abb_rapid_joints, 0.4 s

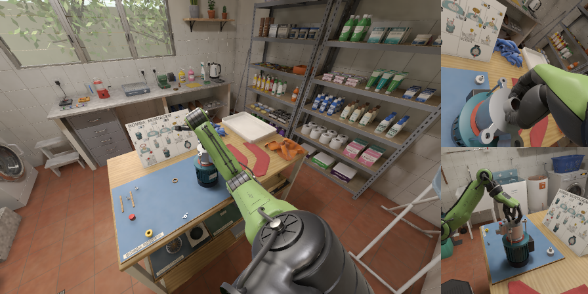R joints 40 32 92 -107 34, 572 -442 277, -7 -5 -100, 63 -78 -1, 22, tips 15 30 124, 24 67 125, 7 67 125, -10 43 56. Torso joints 786. Base. Head -47 38. Camera 110 -64 733, 54 -57 -62, -73 -69 0
MoveAbsJ [39.8,31.7,91.7,-106.9,33.8], vmax, fine, tool0;
g_MoveTo 21.9;
Set_thumb [15.0,30.0,124.0];
Set_index [23.7,67.0,124.9];
Set_middle [6.5,66.7,125.0];
Set_ring [-10.0,43.1,55.7];
Set_torso [785.6];
Set_base [0.0,0.0,0.0];
Set_head [-46.6,38.3];

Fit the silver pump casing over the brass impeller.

MoveAbsJ [38.8,31.6,91.6,-106.0,34.4], vmax, fine, tool0;
g_MoveTo 6.7;
Set_thumb [17.3,51.6,116.2];
Set_index [21.8,56.3,121.9];
Set_middle [6.3,56.8,121.1];
Set_ring [-10.0,43.2,55.8];
Set_head [-46.4,38.3];
